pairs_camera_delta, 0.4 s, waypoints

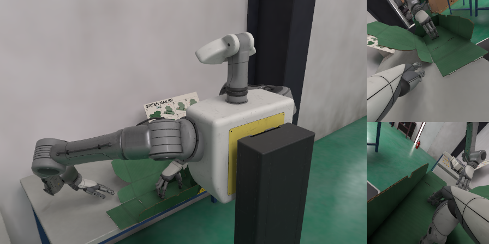R -58 340 1544, 1 92 38, -80 24 -55, 99, tips 9 -7 133, 25 109 136, 7 108 135, -12 109 131. L -419 381 1444, -4 95 32, -71 20 -68, 39, tips 31 -105 101, 29 -155 105, 5 -166 110, -19 -156 105. Base. Camera 1726, -3 -92 -39

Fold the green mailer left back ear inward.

R: position x=+2 y=+7 z=+2 rotation rx=+0.2 ry=+0.6 rz=-1.0 grip=-1 thumb thumb_x=+0 thumb_y=+3 thumb_z=+1 index index_x=+0 index_y=-1 index_z=+0 middle middle_x=-1 middle_y=+2 middle_z=+2 ring ring_x=+0 ring_y=-1 ring_z=+0 | L: position x=+11 y=+2 z=+17 thumb thumb_x=+0 thumb_y=+0 thumb_z=+0 index index_x=+0 index_y=+0 index_z=+0 middle middle_x=+0 middle_y=+1 middle_z=+0 ring ring_x=+0 ring_y=+0 ring_z=+0 | base forward=+0 left=+0 turn_left=+0.0
